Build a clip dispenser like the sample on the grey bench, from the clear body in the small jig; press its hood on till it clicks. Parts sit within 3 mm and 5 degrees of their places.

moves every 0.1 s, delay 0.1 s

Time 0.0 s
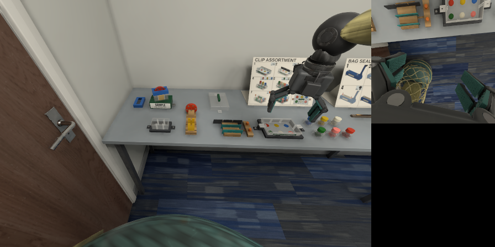C543 R585577349500600500591500459112e627477245

hold
B500500504
B500500513
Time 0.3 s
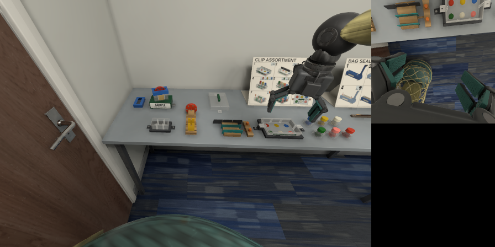C543 R585577349500600500591500459112e627477244

B500500525
R498500501 B500500538
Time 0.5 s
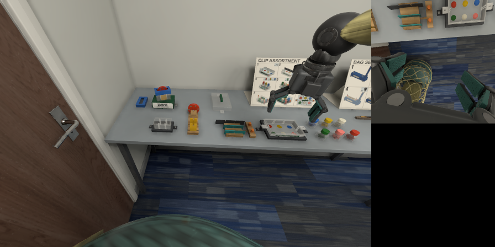C543 R585577349500600501591500459112e627477243

B500500549
R498500501 B500500558
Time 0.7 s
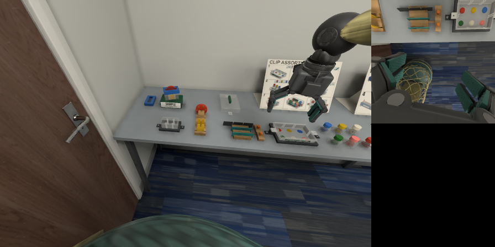C543 R585577349500600501591500459112e627477242

B500500567
R499500501 B500500572
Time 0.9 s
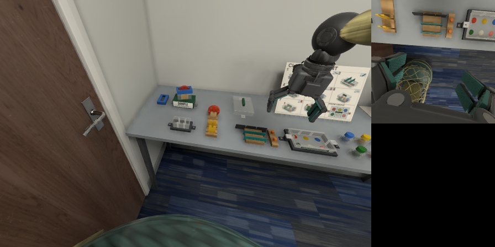C543 R585577349500600500591500459112e627477241

B500500574
B500500574
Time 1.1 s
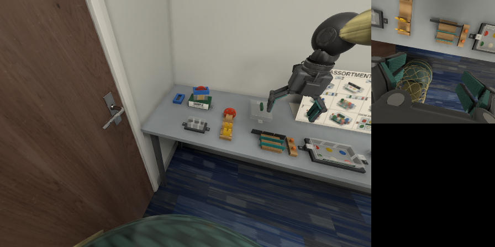C543 R585577349500600500591500459112e627477241

R499499500 B500500573
B500500569
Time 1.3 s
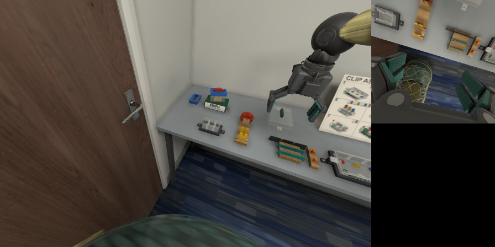C543 R585577349500600500591500459112e627477241

B500500563
R500500499 B500500554
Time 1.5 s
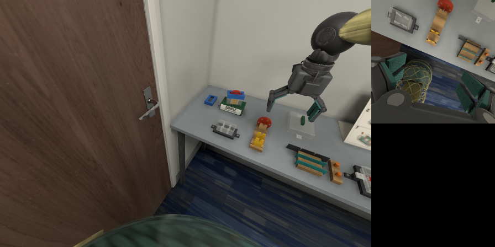C543 R585577349500600500591500459112e627477242

B500500544
B500500532
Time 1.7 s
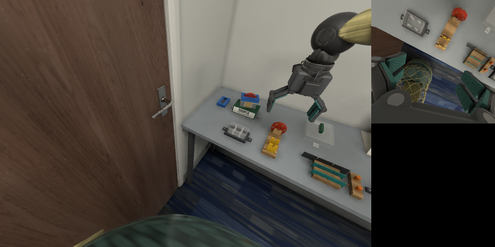C543 R585577349500600500591500459112e627477243

R501500499 B500500520
hold
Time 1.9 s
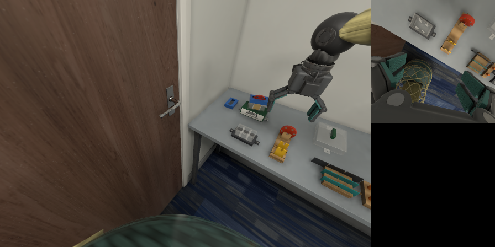C543 R585577349500600500591500459112e627477244

R501499499
hold
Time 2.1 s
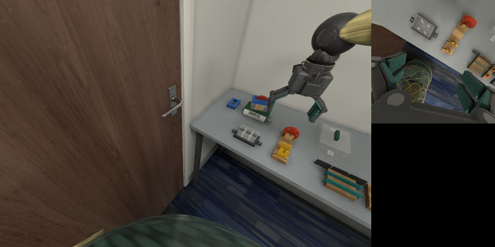C543 R585577349500600500591500459112e627477245

hold
hold
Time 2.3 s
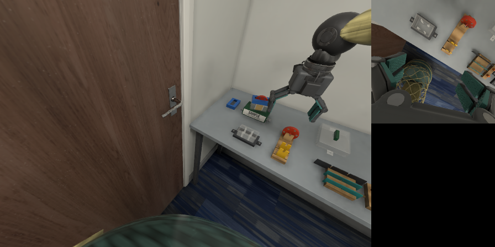C543 R585577349500600500591500459112e627477245

R503505500500495500460
R506511500500489500460
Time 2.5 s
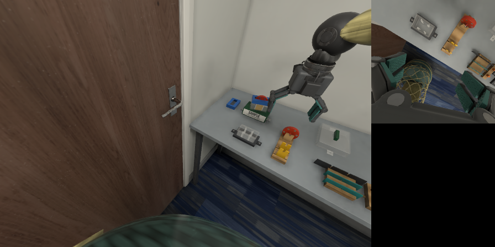C543 R586577349500600500591500459112e627477245

R510516500500485500460
R511519500500482500460
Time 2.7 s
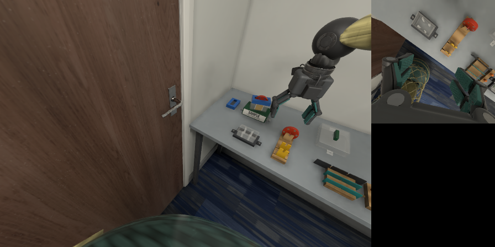C543 R587580349500600500595500469080e629479245

R511519500500481500464e519518504
R511519500500481500500e520520504
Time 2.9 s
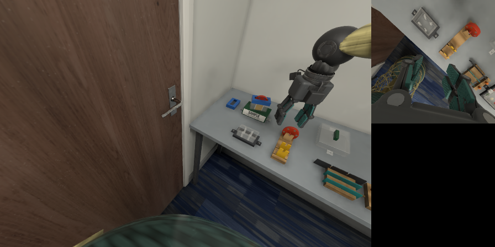C543 R590585349500600500599500483047e633482246

R511519500500482500500
R510520500500482500500
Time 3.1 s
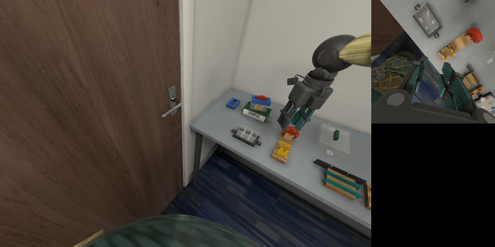C543 R593589349500600500600500498036e637486247

R510519500500481500500
R511519500500481500500
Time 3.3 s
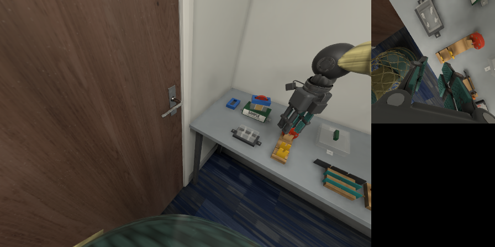C543 R595594349500600500599500512036e640490248

R512520500500481500500e516519502
R511519500501481500500e515519502
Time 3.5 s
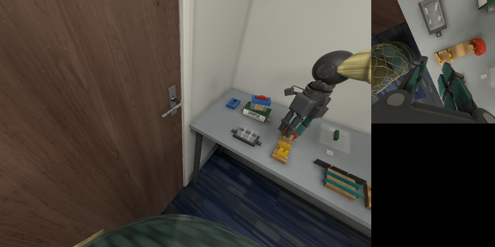C543 R598598349500600500596500526036e643494248

R510519500501482500500e514518501
R510520500500482500500e512517502
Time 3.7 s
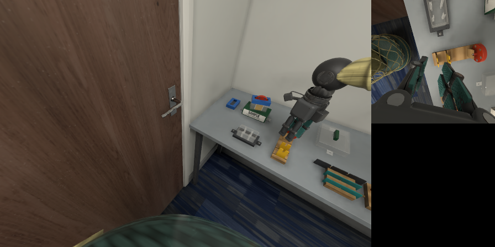C543 R600602349500600500592500540036e647498249

R510521500500481500500e511517503
R509520500500481500500e511516502
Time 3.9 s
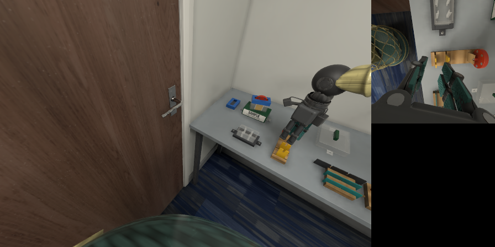C543 R602607349500600500585500553036e650502249

R507520500500481499500e510516503
R506520500500482499500
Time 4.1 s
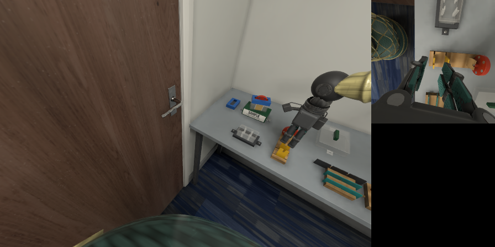C543 R604612349500600500576500565036e652506250

R504518500500487500500
R502514500501492500500
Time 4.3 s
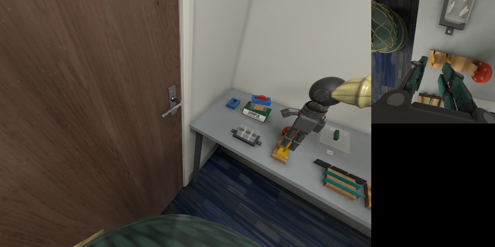C543 R606616349500600500567500574036e654509251

R501508500
hold
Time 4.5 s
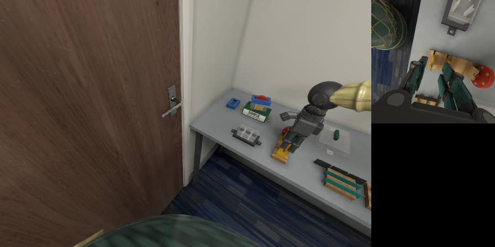C543 R606619349500600500563500578036e655511251

R499500500
hold
R499500500500500500481
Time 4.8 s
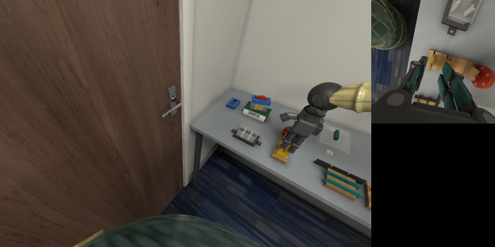C543 R606619349500600500563500577036e655511252

R498503500
R497508500
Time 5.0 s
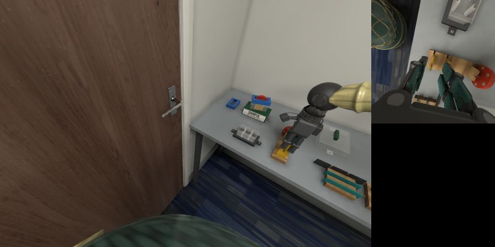C543 R606619349500600500563500577034e655511252

R497513500
R498515500
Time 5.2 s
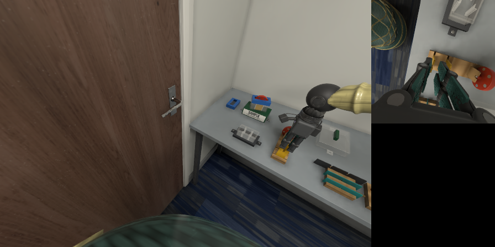C543 R605621349500600500563500578017e655511253

R499513500e502506505
R499509500e502505503
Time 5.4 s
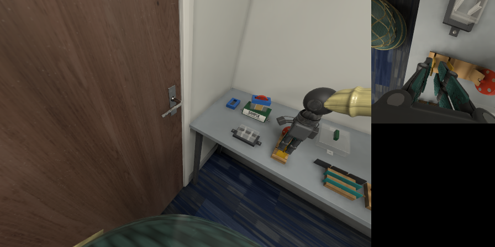C543 R605624349500600500563500577017e655512254

R499506499e501503502
R499503500e501502501
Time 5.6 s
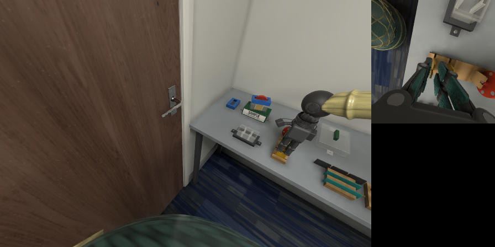C543 R605626349500600500563500577017e655513255

R499501500
hold
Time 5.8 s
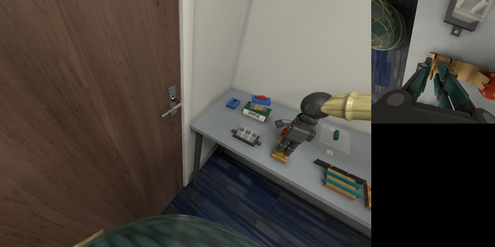C543 R605627349500600500563500577017e655514255

R500500500500501500483
hold
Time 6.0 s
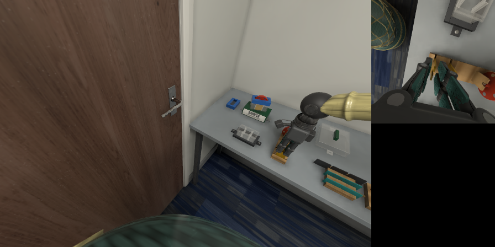C543 R605628349500600500563500577017e655514255

hold
hold
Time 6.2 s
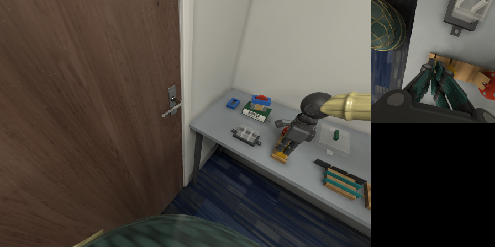C543 R605628349500600500564500577003e655514256

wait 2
R500494500
R499487500
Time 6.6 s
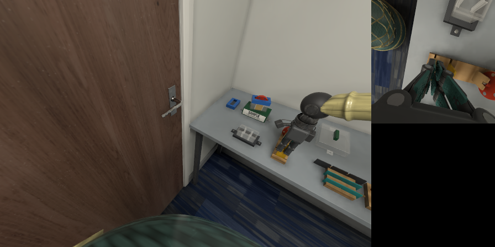C543 R605628349500600500564500577003e655514256

R497477503
R494471508e494490499
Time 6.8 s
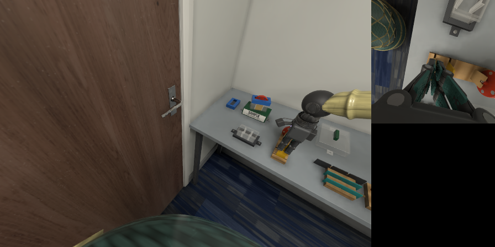C543 R605625349500600501564499577003e655513254

R487472520500499500500e489490512
R480478531e483491526
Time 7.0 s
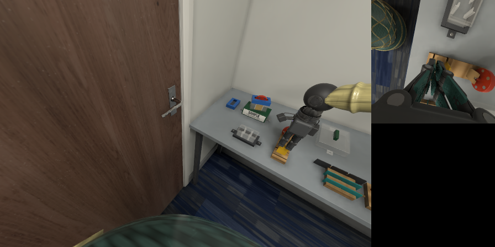C543 R604618351500600501564499577003e654510254

R475486537e479494536
R473493539e478498539
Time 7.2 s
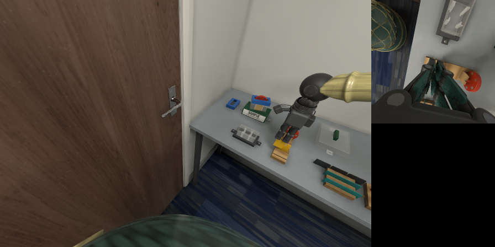C543 R600613357500600500563500577003e650508260

R473498541e476501541
R473501541500500501500e476503540
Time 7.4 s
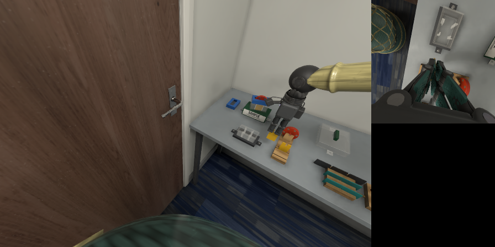C543 R594612366500600500563500577003e645508268

R474502538500499501500e478505536
R478504531e481506530
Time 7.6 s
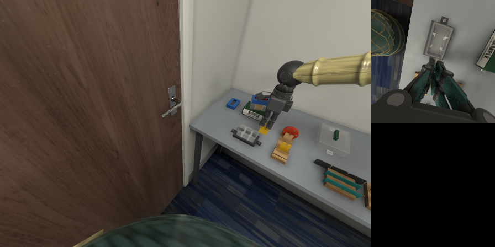C543 R588612375500600499563501577003e640508277

R486505521e488505520
R493505512e494504511
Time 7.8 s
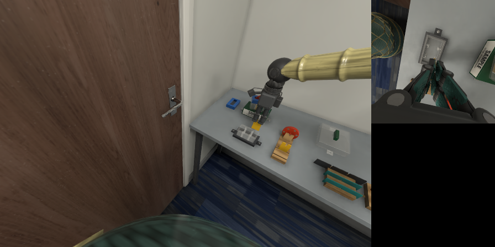C543 R583612382499600499563501578003e635509285

R497504505
hold
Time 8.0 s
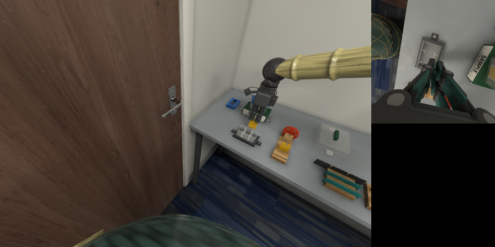C543 R581614385499600499563501578003e633510288

hold
hold
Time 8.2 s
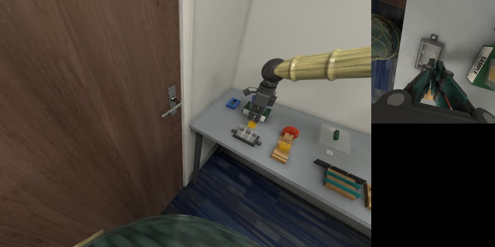C543 R581614386499600500563501578003e633511288

hold
R499502500500501500500
R498504500501502500500
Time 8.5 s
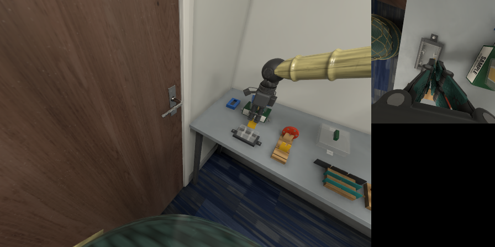C543 R581614386499600500563501578003e633511288

R499505500
R500505500
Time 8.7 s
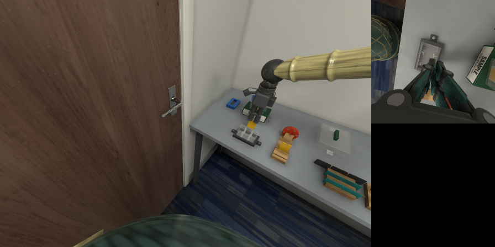C543 R580615386499600500564500577003e633511288

R500505500
R500504501
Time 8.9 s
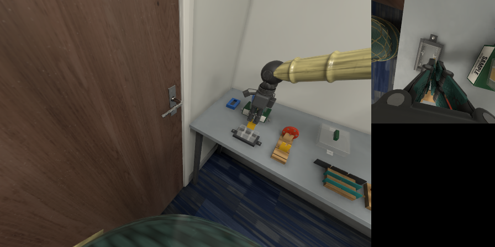C543 R581616386499600501564500577003e633511288

R500505501
R499508501
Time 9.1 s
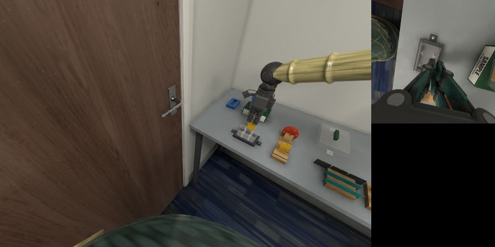C543 R581617386499600501564500577003e633511289

R499513500
R500517500
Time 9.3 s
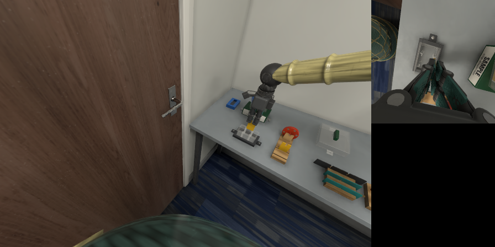C543 R581619386499600501564500577003e633512290

R500517500e501509506
R500515500e502509505
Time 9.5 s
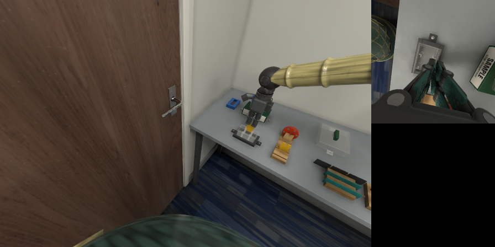C543 R581623386499600501564500577003e633513291

R500511500e501506504
R499507500e500503503
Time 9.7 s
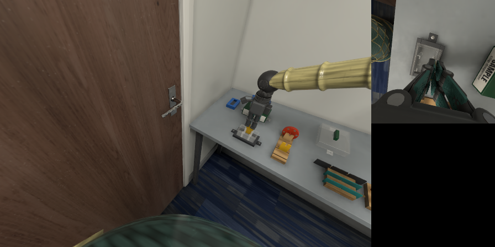C543 R581626386499600500564500577003e633515292

R499504499e500502501
R500501499
